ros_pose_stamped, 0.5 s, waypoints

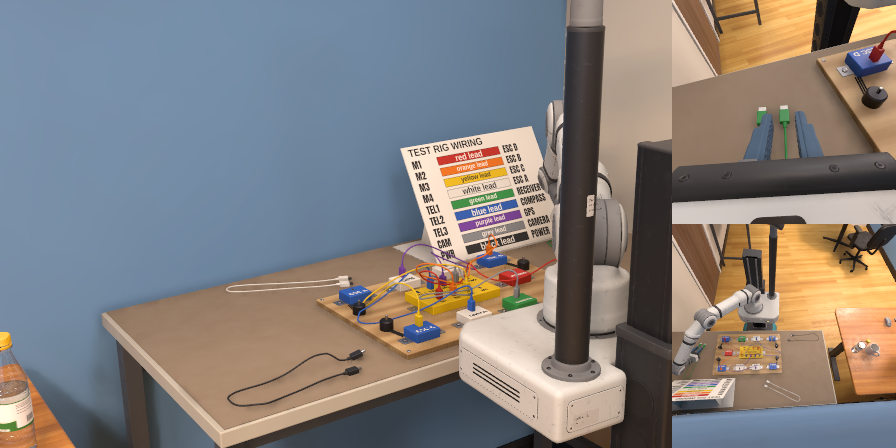R 447 -374 881, -83 16 -54, 18 98 2, 24. Base. Camera -1082 1056 1576, 85 -43 -29, -46 -89 -3
pose: {position: {x: 0.4473, y: -0.3743, z: 0.8807}, orientation: {x: -0.076, y: -0.874, z: -0.053, w: 0.477}}
gripper: {position: 0.0238}
base: {forward: 0.0000, left: 0.0000, turn_left: 0.000}

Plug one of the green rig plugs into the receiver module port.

pose: {position: {x: 0.4138, y: -0.3676, z: 0.8337}, orientation: {x: -0.087, y: -0.873, z: -0.045, w: 0.478}}
base: {forward: 0.0001, left: 0.0000, turn_left: 0.000}
